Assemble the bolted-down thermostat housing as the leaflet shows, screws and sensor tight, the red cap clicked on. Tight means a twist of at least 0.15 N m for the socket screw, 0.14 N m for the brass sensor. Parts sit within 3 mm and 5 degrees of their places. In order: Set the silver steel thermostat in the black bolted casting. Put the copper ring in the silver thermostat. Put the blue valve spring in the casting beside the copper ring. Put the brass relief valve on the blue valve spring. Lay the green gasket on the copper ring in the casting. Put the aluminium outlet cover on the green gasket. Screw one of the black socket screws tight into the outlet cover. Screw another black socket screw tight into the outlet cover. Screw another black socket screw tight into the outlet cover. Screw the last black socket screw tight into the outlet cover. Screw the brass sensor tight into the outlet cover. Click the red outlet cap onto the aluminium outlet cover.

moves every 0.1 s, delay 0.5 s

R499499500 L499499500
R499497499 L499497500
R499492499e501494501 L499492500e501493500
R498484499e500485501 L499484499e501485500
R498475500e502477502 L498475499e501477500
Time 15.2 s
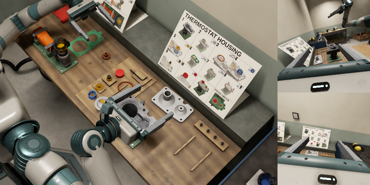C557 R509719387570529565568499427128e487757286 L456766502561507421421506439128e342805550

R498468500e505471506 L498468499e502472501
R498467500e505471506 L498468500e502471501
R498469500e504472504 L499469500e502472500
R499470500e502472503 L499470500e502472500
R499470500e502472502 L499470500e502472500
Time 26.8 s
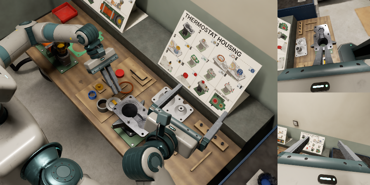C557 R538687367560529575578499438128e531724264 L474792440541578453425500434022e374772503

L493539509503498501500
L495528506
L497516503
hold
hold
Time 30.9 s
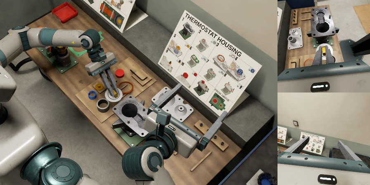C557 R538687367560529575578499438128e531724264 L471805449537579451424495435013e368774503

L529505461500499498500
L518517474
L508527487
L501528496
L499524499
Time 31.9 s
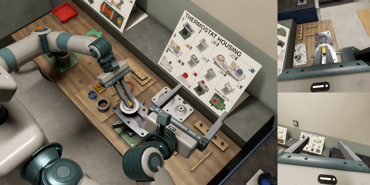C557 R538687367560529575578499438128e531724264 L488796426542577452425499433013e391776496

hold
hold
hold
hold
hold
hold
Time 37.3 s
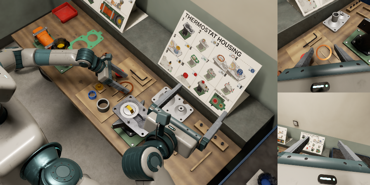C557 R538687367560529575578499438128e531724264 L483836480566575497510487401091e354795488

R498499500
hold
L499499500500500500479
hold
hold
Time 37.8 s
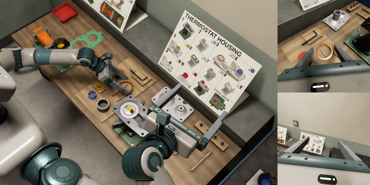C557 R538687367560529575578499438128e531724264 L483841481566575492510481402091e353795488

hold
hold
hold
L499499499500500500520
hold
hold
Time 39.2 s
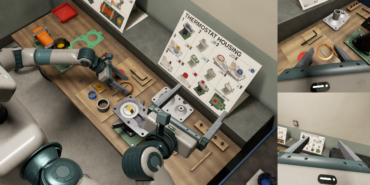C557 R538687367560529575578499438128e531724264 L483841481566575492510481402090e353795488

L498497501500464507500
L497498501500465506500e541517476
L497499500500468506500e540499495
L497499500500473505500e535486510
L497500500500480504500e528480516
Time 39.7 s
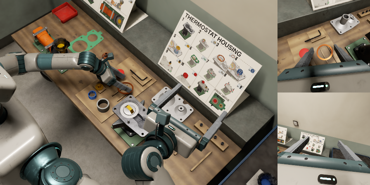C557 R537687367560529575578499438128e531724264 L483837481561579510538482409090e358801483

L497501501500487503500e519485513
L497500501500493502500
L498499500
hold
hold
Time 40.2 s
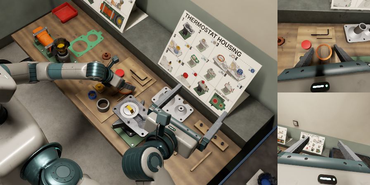C557 R538687367560529575578499438128e531724264 L482837481544583534575487435090e373805477

hold
L498506499e499498502
L498511499e498497503
L498515499e497496504
L498513500e498497504
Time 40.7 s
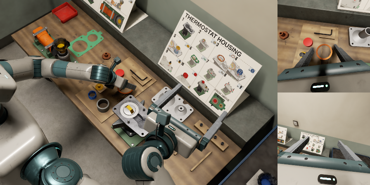C557 R538687367560529575578499438128e531724265 L482837481538584539582489444090e378801480

Le499498503
L498504500
L499501499
hold
hold
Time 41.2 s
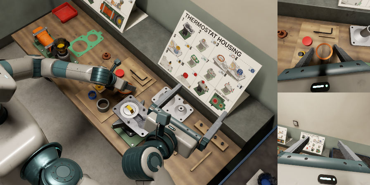C557 R538687367560529575578499438128e531724264 L481841481537584539582489444090e377800481

L499499499500500500480
hold
hold
hold
hold
hold
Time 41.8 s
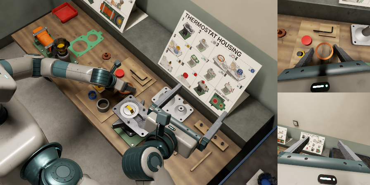C557 R538687367560529575578499438128e531724264 L481842481537584539582489444090e377800482

L499485500500501500490e505485513
L499469498501502500500e508476521
L500449495501506500500e512467527
L501437489502511501500e516458532
L503431481503515501500e521454531
L505430471504517502500e527447531
L506435460504518502500e534444527
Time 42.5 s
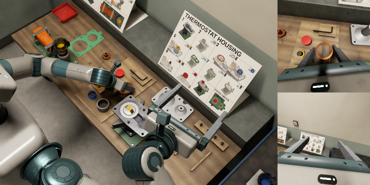C557 R538687367560529575578499438128e531724264 L482839481538584539582489443078e378797484

L508441451504519501500e539443521
L509451441504520501500e545445514
L509460435504520501500e549447507
L508470430504519501500e554452498
L507478427504517501500e557454492
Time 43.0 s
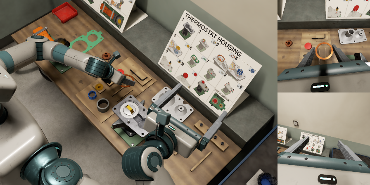C557 R538687367560529575578499438128e531724264 L483816474543583536572492431078e383784494

L506487429503514501500e556463485
L504495436502510500500e553467480
L502503452501506500500e539480482
L500510468e526487487
L498514483e513492494
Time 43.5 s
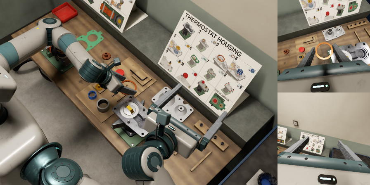C557 R538687367560529575578499438128e531724264 L487798447552581528550498413078e406759498

L498516493e506494498
L498516497e501499500
L498515499
L499511499
hold
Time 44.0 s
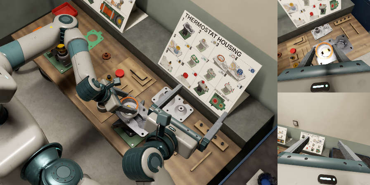C557 R538687366560529575578499438128e531724265 L488800429554581525542500409078e421751491

hold
hold
hold
L499500501
L500499501
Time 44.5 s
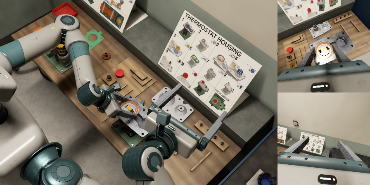C557 R538687367560529575578499438128e531724264 L488805428554581525542500409078e421751490

L501499502
L502498502
hold
hold
hold
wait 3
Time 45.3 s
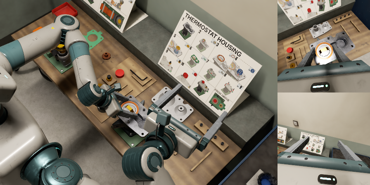C557 R538687367560529575578499438128e531724264 L489805428554581525542500409078e421751491

hold
L499499500
hold
hold
L498499500
L497500499
hold
hold
L498499500
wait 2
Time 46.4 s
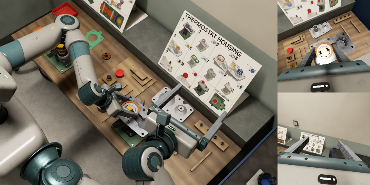C557 R538687367560529575578499438128e531724264 L489805429554581524542500409078e421751491

L499499500500500500512
hold
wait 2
L498492501500501500500
L498480503500503500500
L494472513500506499500
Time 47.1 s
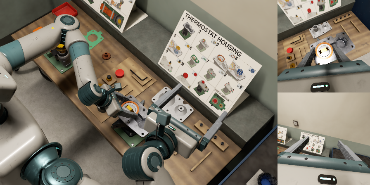C557 R538687367560529575578499438128e531724264 L489805428554581524542500409090e421751491

L486473529500510499497e461473532
L478483544500513498500e435477543
L470497553500515498490e415484546
L464510553500517497481e402493542
L459520550501518497500e396499534
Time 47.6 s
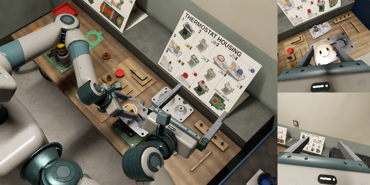C557 R538687367560529575578499438128e531724264 L489802429554581524540500408090e420748492

L455526544501518498490e396502525
L452529540501518498500e397501516
L449531535500517498493e400500508
L447534531500516497500e404499501
L445537526499513498500
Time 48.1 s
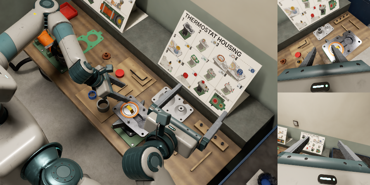C557 R537687367560529575578499438128e531724264 L480799447559579513522500403068e389742510

L445539522
L449540517
L456540512
L467537507
L479530503e483511493
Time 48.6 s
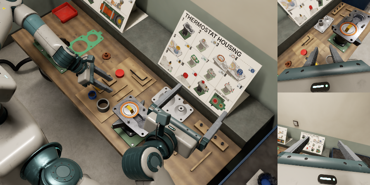C557 R538687367560529575578499438128e531724264 L464810461563578501501500400051e357742514

L489521501e494507497
L495512500
hold
hold
hold
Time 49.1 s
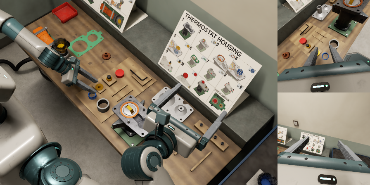C557 R537687367560529575578499438128e531724264 L445825468564577496494500400051e332746510

hold
hold
hold
hold
L499500499
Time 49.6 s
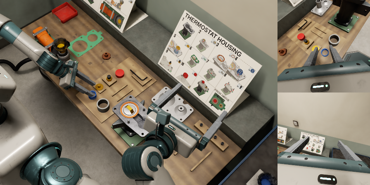C557 R537687367560529575578499438128e531724264 L442831468564577496494500400051e330748509

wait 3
L499508499501501500500e500510497
L499517498e498518495
L499521498e498522493
L499520499
L499513500
hold
L499502500
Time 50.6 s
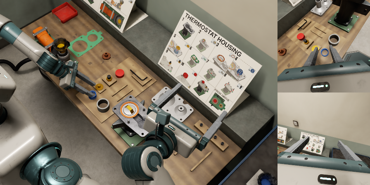C557 R537687367560529575578499438128e531724264 L442832468563577496493500400051e330748509

hold
hold
L499499499500500499481
hold
hold
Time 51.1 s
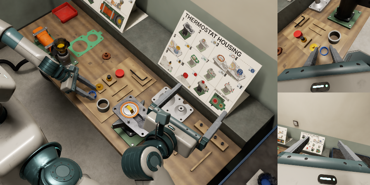C557 R537687367560529575578499438128e531724264 L442839468563577496493500400051e330755507

hold
hold
L499499500500500500490
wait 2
L504488499
L509475497500499500500
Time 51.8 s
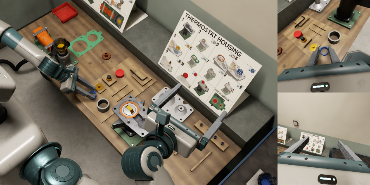C557 R537687367560529575578499438128e531724264 L442839468564577496493500400038e329755507

L520460493
L529451490500498500500
L537447485500498500500e544487514
L541447482500497500500
L543449478
L544450475500497500500
L544453472e570488506
L545455469501497499500e576488502
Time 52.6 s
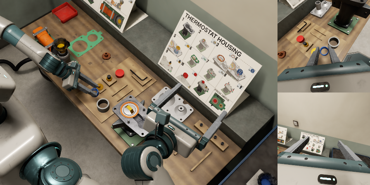C557 R537687367560529575578499438128e531724264 L447829466564577496494500400038e334753509

L545459466e578486498
L546462462501498499500
L546467458500498500500
L545471455500498500500e582492481
L544477451e581495475
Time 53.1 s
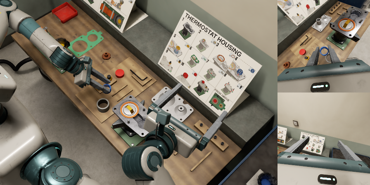C557 R538687367560529575578499438128e531724264 L464809458564577499498500400038e357749513

L543482448500499499500e578496470
L540490444e574500466
L537495443
L531502447
L525507453
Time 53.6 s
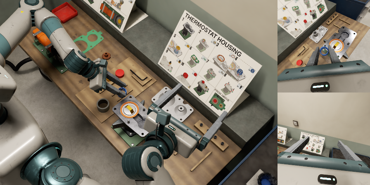C557 R538687367560529575578499438128e531724264 L483795443564577501501501400038e388744509

L517510463
L510509474
L505506485
hold
hold
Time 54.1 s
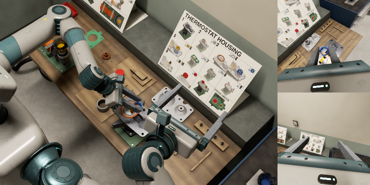C557 R538687367560529575578499438128e531724264 L500791419564577502502501400038e421745492

hold
hold
hold
L498499500
hold
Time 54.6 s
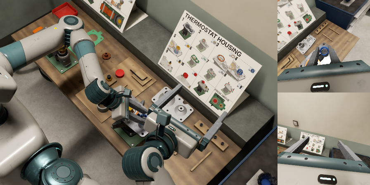C557 R538687367560529575578499438128e531724264 L504794411564576502502501400038e427748487

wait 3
L498499500
hold
hold
L498508501e498502501
L498517502500500501500
L498522502
L498522501
L498519501
L498516500
L498511500
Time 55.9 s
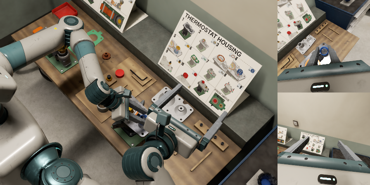C557 R538687367560529575578499438128e531724264 L504796411564577502502501400038e426749487

hold
hold
hold
hold
L498499500500500500512
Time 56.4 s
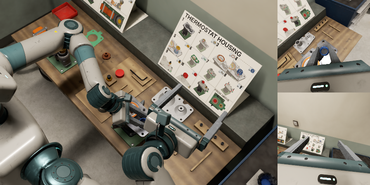C557 R538687367560529575578499438128e531724264 L503804411564577502502501400038e424754487

hold
hold
hold
L497494503
L493484508
L485476521500499499500e484482519
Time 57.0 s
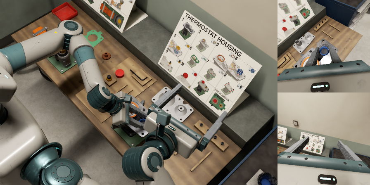C557 R538687367560529575578499438128e531724264 L503805411564577502502501400049e424755487

L474473536e467477532
L464479550499498499494e450481538
L458486557499498500500e436486542
L454495560500498500493e428491539
L453503559500498500500e423494535
L453511558500498500494e419498529
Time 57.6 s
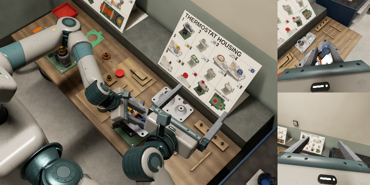C557 R538687366560529575578499438128e531724264 L501800415564577502502501400050e423752489

L453517556500497500500e417501524
L453522555500497500495e415503518
L454527554e415504512
L455531552500498500500e417505506
L455536550500498500500e421506500
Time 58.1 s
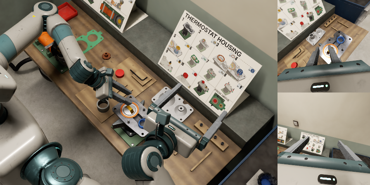C557 R537687367560529575578499438128e531724264 L484797440564576503505500400033e392747507

L456539548500497499500e426505496
L457543545e433505492
L460544541500498500497e441505491
L465543536500498500500e452506490
L472538528e466506491
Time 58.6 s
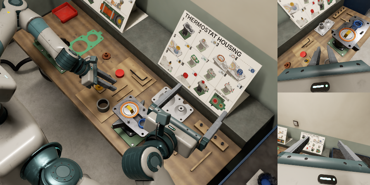C557 R537687367560529575578499438128e531724264 L468807459564576505508500400028e366748513

L480531519e478506493
L487521511e487504496
hold
L496505502
hold
